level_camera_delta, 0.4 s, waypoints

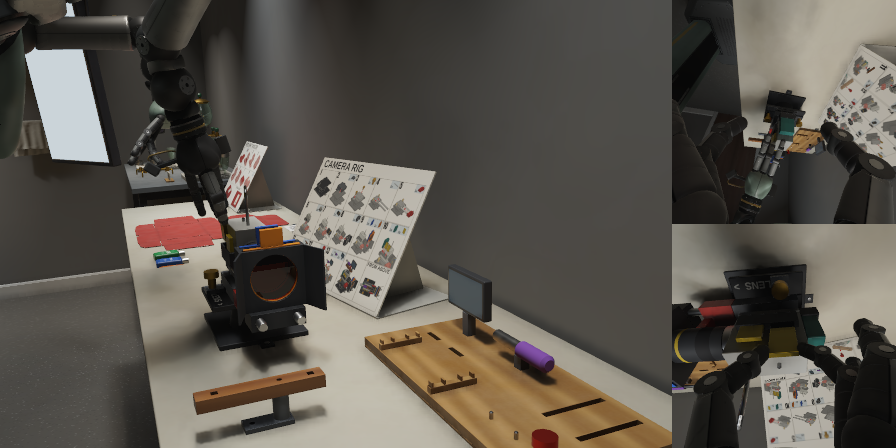R -223 207 1099, 23 97 11, -35 -2 94, 28, tips 0 -24 144, 23 79 145, 0 21 146, -23 78 145. L -356 128 1378, 24 88 -41, 86 0 51, 80, tips 0 50 144, 23 -103 129, 0 -48 146, -23 -102 129. Base. Camera 406, -1 21 98, 100 5 0

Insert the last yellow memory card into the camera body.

R500507500500500500485t500516494i500500500m500477491r500500500 L500500500500500500501t500500500i500500500m500500500r500500500 B500500500
